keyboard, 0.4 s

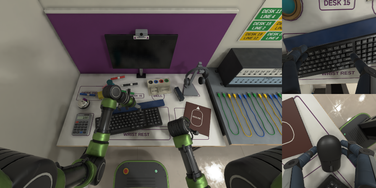R 245 790 225, 18 98 -11, -55 0 -84, 56, tips 0 -37 145, 12 37 147, -12 36 147. L -72 760 376, 1 99 12, 99 0 -12, 112, tips 0 66 145, 12 -64 147, -12 -64 146. Base. Head 0 57. Camera 1597, 0 84 54, 100 0 0

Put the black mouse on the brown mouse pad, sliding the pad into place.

R> a1 r8 w6 e3 x15
